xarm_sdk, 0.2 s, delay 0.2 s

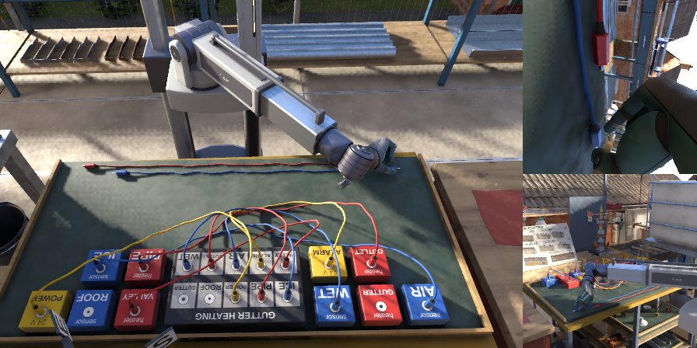R 484 559 42, 5 79 -61, -100 3 -4, 8, tips 15 29 122, 15 66 123, 6 36 87, -8 32 78, -18 32 70. Base. Camera 1169 144 849, -64 3 -77, 6 100 0
arm.set_servo_cartesian([483.9, 559.4, 41.7, -176.7, 52.6, -89.2])
arm.set_gripper_position(70)
arm.move_thumb(15.2, 28.8, 122.2)
arm.move_index(15.3, 66.5, 122.8)
arm.move_middle(6.2, 36.3, 86.6)
arm.move_ring(-8.4, 31.5, 78.3)
arm.move_little(-18.0, 32.3, 70.4)
base.move(0.0, 0.0, 0.0)

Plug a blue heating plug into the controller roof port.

arm.set_servo_cartesian([484.0, 559.1, 28.6, -176.3, 52.5, -88.7])
arm.set_gripper_position(75)
arm.move_thumb(15.3, 28.7, 122.2)
arm.move_index(15.5, 67.2, 123.1)
arm.move_middle(6.7, 35.9, 86.6)
arm.move_ring(-8.3, 31.3, 77.7)
arm.move_little(-17.5, 32.0, 70.3)
base.move(0.2, -0.2, 0.0)
